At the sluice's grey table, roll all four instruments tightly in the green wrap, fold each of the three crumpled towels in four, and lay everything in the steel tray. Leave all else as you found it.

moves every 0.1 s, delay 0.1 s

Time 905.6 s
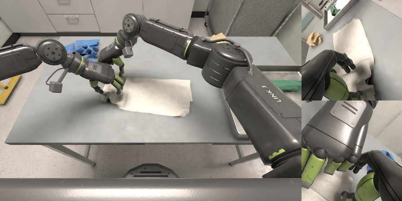C558 R463616353497600493400497499050t515514624i523579625m506579625r490540566l478539559e549565315 L463615333503600507400504493050t515486624i524421625m506421625r490460566l478461560e383556281 E500558

hold
hold
hold
R504498499500502500500 L501498499500498500500
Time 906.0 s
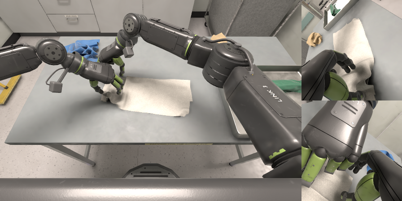C558 R463615353497600493400497499050t515514624i523579625m506579625r490540566l478539559e549565315 L463615333503600507400504493050t515486624i524421625m506421625r490460566l478461560e383556282 E500558

R507496498500504500500 L500497498499496500500
R513494498501507500500 L500497498499492500500
R518492498501511499500 L500496497499489500500
R523491497501514499500e533488502 L499495497499486500500
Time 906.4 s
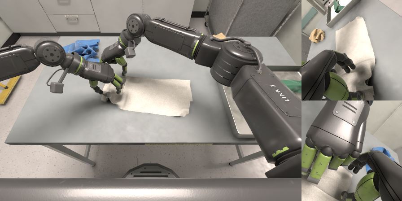C558 R467614353497600494400498507050t515514624i523579625m506579625r490540566l478539559e554564315 L463615332503600506401504484050t515486624i524421625m506421625r490460566l478461560e382555280 E500558

R525490496501516499500 L499495497499484500500
R526490496501517499500 L499495496498483500500
R526489497501517500500 L499494496498483500500e496492494
R526490497500517499500 L498495496498483500500
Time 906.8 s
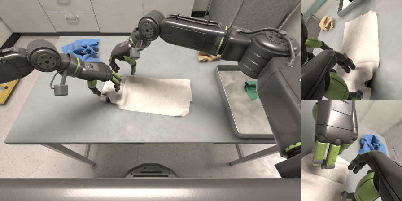C558 R478610352498600497405499531050t515514624i523579625m506579625r490540566l478539559e569558316 L462612331501600505408503461050t515486624i524421625m506421625r490460566l478461560e380553277 E500558

R526490496500517499500 L498494497499483500500
R526489496501517499500 L499495497498483500500
R526490496501517499500 L499494497498483500500
R526491496501517499500e521486493 L498495497498483500500
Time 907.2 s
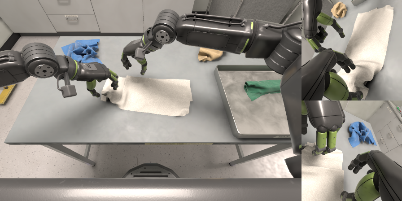C558 R489606351499600499416500554050t515514624i523579625m506579625r490540566l478539559e581552313 L461610330501600502421502439050t515486624i524421625m506421625r490460566l478461560e378552275 E500558

R526493494501517499500 L499496496499484500500
R526495490500517499500 L500497496499485500500
R526499487499517499500 L500498497499486500500
R526503484500517500500 L500499498499487500500
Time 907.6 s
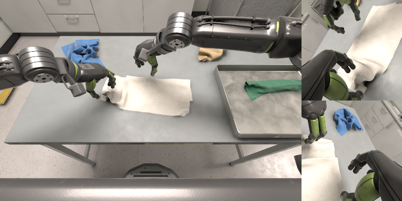C558 R500603348500600500433500574050t515514624i523579625m506579625r490540566l478539559e590547310 L460609329500600501437501422050t515486624i524421625m506421625r490460566l478461560e378552274 E500558

R525505481500517500500 L501500497500487500500
R525506480500517500500 L501501497500487501500
R525506480499517500500 L501501497500488501500
R525506479499517500500 L501500497500488500500
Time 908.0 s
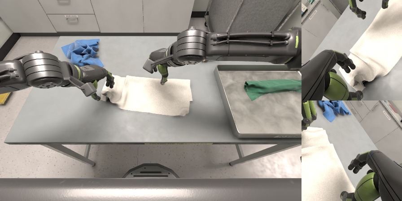C558 R511606341499600501454499589050t515514624i523579625m506579625r490540566l478539559e598548306 L459609328500600500454500411050t515486624i524421625m506421625r490460566l478461560e378553275 E500558

R525506479500517499500e512503493 L501501497500488500500e504500507
R525507480500517499500e511502492 L500501498500488500500
R525507480499517500500e509502493 L500501498500489500500
R525507480499517500500e510505492 L501501497500489500500
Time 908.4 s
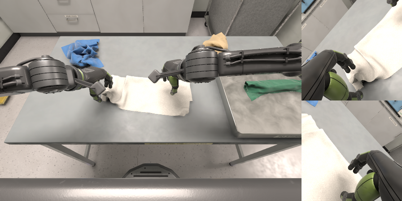C558 R522609332500600500478500598050t515514624i523579625m506579625r490540566l478539559e604550302 L459610328500600500471500404050t515486624i524421625m506421625r490460566l478461560e380553278 E500558

R524506480500516500500 L501500497500489500500
R522505482500515499500 L501500498500489500500
R518505485499513499500 L501501498500491501500
R513503489500509500500 L500500498500494501500
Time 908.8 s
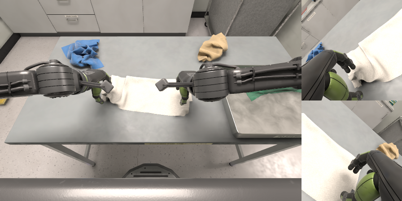C558 R530612325500600500499500600050t515514624i523579625m506579625r490540566l478539559e608553299 L459611327501600500485501401050t515486624i524421625m506421625r490460566l478461560e382555281 E500558

R508502493500505500500 L500500498500496500500
R503500496
R501499498
hold
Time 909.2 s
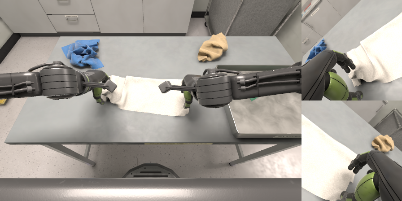C558 R534613322500600500509500600050t515514624i523579625m506579625r490540566l478539559e609555298 L459612327500600500492500400050t515486624i524421625m506421625r490460566l478461560e383556283 E500558

hold
hold
hold
R500499500
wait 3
R500500499t500506500i500495500m500495500 L499500501t500495500i500505500m500504500
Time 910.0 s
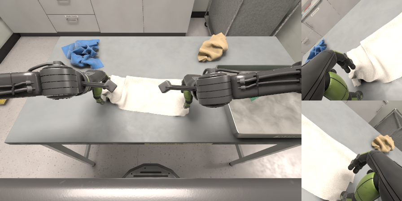C558 R534613322500600500508500600050t515514624i523579625m506579625r490540566l478539559e609554298 L459612327500600500491500400050t515486624i524421625m506421625r490460566l478461560e383556283 E500558

R500501498 L498501503
R501503497m500495500 L495504507500499500500t500499500i500501500m500501500
R502504496501500500500t500504500i500496500m500495500 L493505510501499500500t500493499i499502500m500502500r500500499l501500499
R503505496i500496500m500495500 L492506512501499500500t500501500i500499500m500499500r500500499l501500500
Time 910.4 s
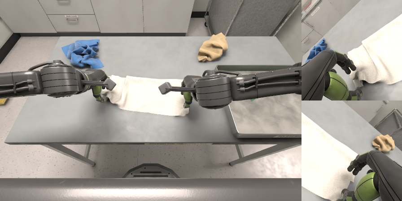C558 R534614321500600500508500600040t515519624i523574625m506574625r490540566l478539559e609555298 L458613329500600500492500400043t515482624i524424625m506424625r490460566l478461560e383556282 E500558

R503506495502500500500t500503500i500496500 L492507512501498500500t501492499i500504500m500504500l500500499
R502507496t500499500i500501500m501500500 L493508511502498500500t500501500i500499500m500499500r500500501l500501500
R502507497t500506499i500498500m500497499 L494507508t500494499i500503500m500503500r500500499l500500499
R501507498t500502500i500499500m500500501 L497506504t500503501i500500501m500500501r500500501l500500501
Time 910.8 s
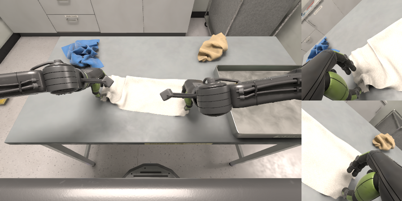C558 R535617320500600502508498600034t515521624i523572625m506570625r490540566l478539559e610557297 L454617335500600502494502400037t515478624i524426625m506426625r490460566l479461559e382557281 E500558

R500508498t500507499i500496499m500496499l501500499 L499505502t500503501
R500508499t500498500i500501500m500501500l501500500e496501502 L500505500i500499500m500499500r500500501
R501508499t500499501i500500501m500501500e498501501 L500505499
R501506500i500501501l500500501 L500504499
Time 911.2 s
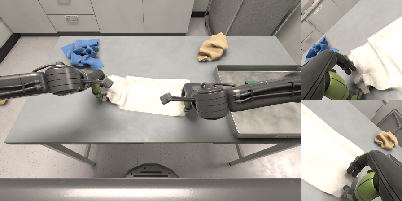C558 R535620320500600502508498600029t515525623i523570625m506568625r490540566l479539559e610559297 L454619336500600502494502400039t515480625i524426625m506426625r490460566l478461560e382558281 E500558

R500505499 L500503499
R500504499 L501502499
R500503499 L501501499
R501502499 L500502499
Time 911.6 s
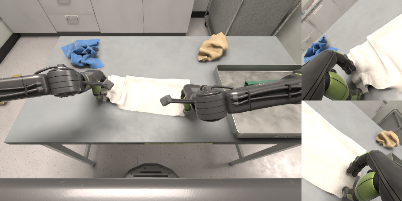C558 R535622320500600502508498600031t515524625i523570626m506570625r490540566l479539560e609560297 L454621336500600503494503400040t515480625i524426625m506426625r490460566l478461560e382559281 E500558

R501503499 L500503499
R501503499 L500503499
R501504499500501499500 L501502500
Rt500499500 L501501500
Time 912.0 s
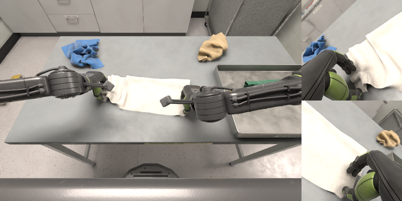C558 R535623320500600502508498600030t515524624i523570626m506570625r490540566l479539560e610561297 L454622336500600503495503400040t515480625i524426625m506426625r490460566l478461560e382560281 E500558

hold
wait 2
Rt500504500i500494500m500495500 Lt500494500i500504500m500505500
hold
Ri500494500m500495500 Lt500494500i500504500
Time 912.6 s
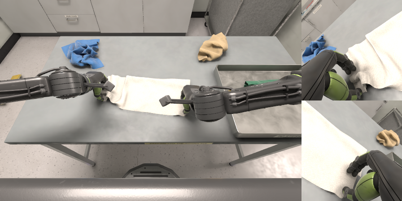C558 R535624320500600502509498600031t515524624i523570626m506569625r490540566l479539560e609561297 L454623336500600503494503400040t515480625i524426625m506426625r490460566l478461560e382560281 E500558

Rt500504500i500494500m500495500 Lt500495500i500504500m500505500
Ri500494500m500495500 Lt500495500i500504500
Rt500504500i500494500m500495500 Lt500495500i500504500m500504500
Rt500504500i500493499m500495500 Lt500495500i500504500m500505500
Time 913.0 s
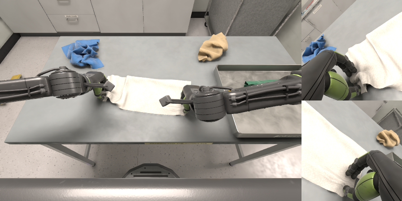C558 R535624320500600502509498600019t515527624i524561626m506562625r490540566l479539560e609561297 L454623336500600503494503400024t515472625i524432625m506433625r490460566l478461560e382560281 E500558

Rt501504500i500493499m500495500 Lt500496500i500504500
Rt501505500i500494500m500495500 Lt500495500i500505500m500505500
Ri500495500m500495500 Lt499495500i500505500m500505500
Rt501505500i500495500m500495500 Lt499495500i500505500m500505500
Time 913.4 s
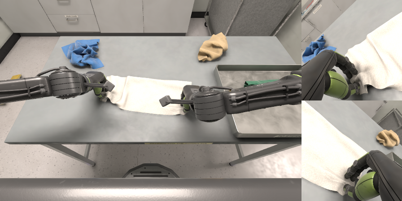C558 R535624320500600502509498600009t514531624i524554625m506556625r490540566l479539560e609561298 L454623336500600503495503400014t516467625i524437625m506438625r490460566l478461560e382560281 E500558

Rt500505500i500494499m500494500 Lt500495500i500505500m500505500
Rt500505500m500494500 Lt500494500i500505500m500505500
Rt500502500i499499500m500498499 Lt500494500i500505500m500505500
Rt501513496i498495498m499493496r500501499l500500499 Lt500492499i500506500m500506500
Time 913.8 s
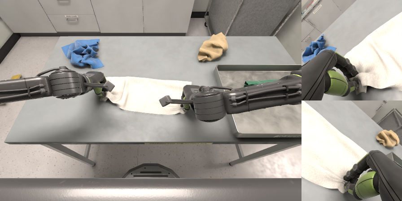C558 R536623320500600502509498600000t515534625i524547625m506551626r490540566l479539560e609561297 L454623336500600503494503400004t515462625i524442626m506444626r490460566l478461560e382560281 E500558

Rt502524491i496489495m498488493r500500497l501500497 Lt500493499i500506500m500506500
Rt503530487i495485493m498485491 Li499508499m500507499
Rm498486492r500500497l501501497 Lt501495498m500505498
Rr500500497l501500497 Lt502483495i497509497m499508496r500500499l501500499
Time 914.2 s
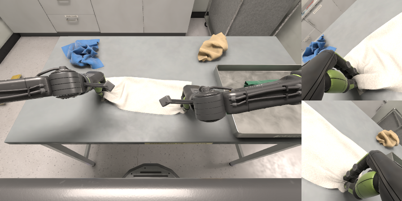C558 R536623320500600502509498600000t515535624i525548625m508549625r490540563l479539557e609561298 L454622336500600503494503400000t514462626i525446627m507447627r490460566l478461560e382560281 E500558

Lt503471489i496513495m498513493r500500497l501500497
R501503499500500500500r500500497l500500498 Lt504463484i495516493m498516491
Rl500500498 Lr500500497l501500497
Rr500501497 Lr500500497l501500497
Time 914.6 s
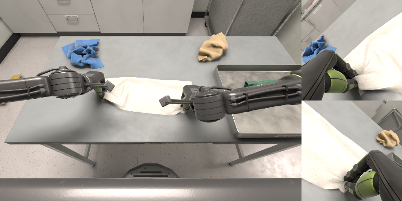C558 R535624320500600503509497600000t514536624i524548625m505549625r490540560l479539554e609561298 L454622336500600503494503400000t513461626i524450626m504449626r490460564l479461558e382560281 E500558

Rl500501498 Li494512495r500500497
Lr500500497l500500498
Rr499501499 Lr500500497l500500498
Rl500501499 Ll500500498
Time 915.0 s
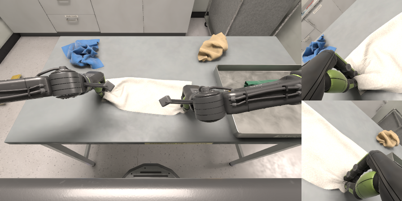C558 R535624320500600503509497600000t514536624i524548625m505549625r490541558l479540552e609561298 L454622336500600503494503400000t514460626i527452625m506448627r490460561l479461555e382560281 E500558

Rr500501499 Lr500499497l500499498
Rr500501499l500501499
Ll500499499
Rr500502499 Lr499499499l500499499
hold
Lr500499499l500499499
Lr500498499
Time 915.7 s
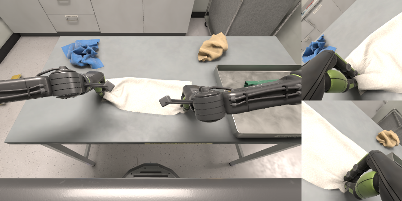C558 R535624320500600503509497600000t514536624i524548625m505549625r490543556l478541551e609561298 L454622336500600503495503400000t514460626i527452625m506448627r490458556l478458551e382560281 E500558

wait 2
R502498499 L501495499e500495501
R501494499 L501490499
R501490499 L500487500
R500487498 L500487499
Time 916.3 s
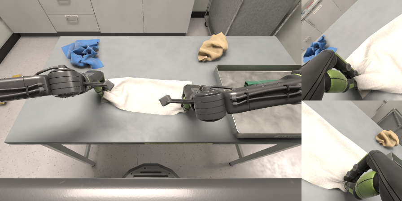C558 R536623320500600502509498600000t514536624i524548625m505548625r490543556l478541551e609560297 L454621336500600503495503400000t514460626i527452625m506448627r490457556l478458551e382559281 E500558

R500487498 L500487498
R500487499 L500487499
R500487500 L500487500
R501489499 L500489500
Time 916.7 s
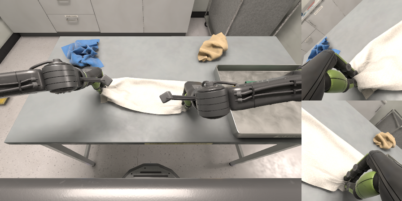C558 R535618320500600502509498600000t514536624i524548625m505548625r490543556l478541551e609558297 L454616336500600503494503400000t514460626i527452625m506448627r490457556l478458551e382557281 E500558

R501493499 L500493499
hold
hold
hold
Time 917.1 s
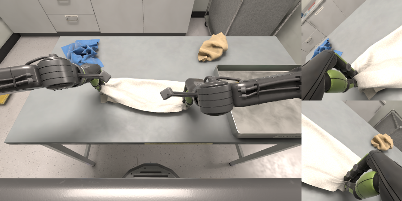C558 R536615320500600502509498600000t514536624i524548625m505548625r490543556l478541551e610556297 L454613336500600503495503400000t514460626i527452625m506448627r490457556l478458551e381556281 E500558

R500499499
R500497501 L501498501
R501495503500499500500 L501497502
R502492507 L500495505
R502489511500498500500e503489498 L499493507
R502485514500498501500 L499492509499500500500e502493504
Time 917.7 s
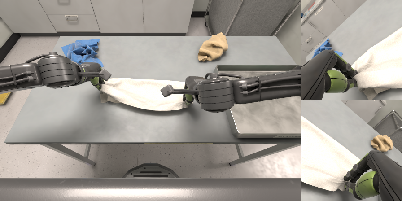C558 R536613322500600502508498600000t514536624i524548625m505548625r490543556l478541551e610555297 L454612337500600503495503400000t514460626i527452625m506448627r490457556l478458551e382555281 E500558

R502483515499498501500 L500491509e503493505
R503482516499498500500 L500490511e502495504
R503483516500497500500 L499492510
R502483517500497500500 L499490511499500500500
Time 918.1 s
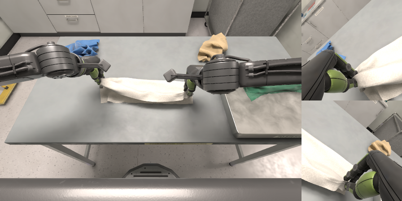C558 R537607328500600501505499600000t514536624i524548625m505548625r490543556l478541551e612549295 L453609342500600502495502400000t514460626i527452625m506448627r490457556l478458551e383553283 E500558

R503483517500498500500 L500490511
R503484517500498500500 L499491512
R503485518 L499492513
R503488519500499500500 L499493514
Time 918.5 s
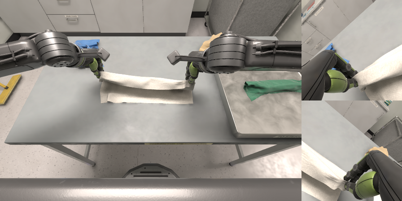C558 R538600336500600501501499600000t514536624i524548625m505548625r490543556l478541551e613546294 L453605347500600500495500400000t514460626i527452625m506448627r490457556l478458551e384552285 E500558

R502490521 L499495514
R502492522 L499495515
R502493522 L500495516
R502493522 L499496517
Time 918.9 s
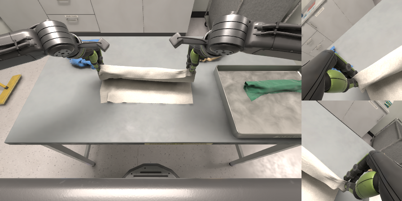C558 R539596346500600500500500600000t514536624i524548625m505548625r490543556l478541551e612544295 L452603354500600500494500400000t514460626i527452625m506448627r490457556l478458551e386551287 E500558

R503494522 L499497517
R503495522 L499497516
R502497521e494496505 L499498516e506496509
R502499521 L499499516
